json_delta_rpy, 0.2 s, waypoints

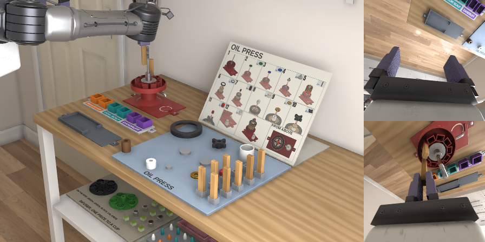R 665 -201 230, -1 0 -100, -62 -78 1, 11. L 378 -30 387, 0 0 -100, -12 -99 0, 94. Base. Camera -989 -1202 837, 80 41 -44, 46 -89 1

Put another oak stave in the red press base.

{"right": {"position": {"x": 0.0, "y": 0.0, "z": -31.0}, "rotation": {"roll": 0.0, "pitch": -0.2, "yaw": -0.1}, "grip": 0.00}, "left": {"position": {"x": 0.1, "y": 0.0, "z": -0.1}, "rotation": {"roll": -0.4, "pitch": 0.0, "yaw": 0.6}}, "base": {"forward": 0.1, "left": 0.2, "turn_left": 0.0}}
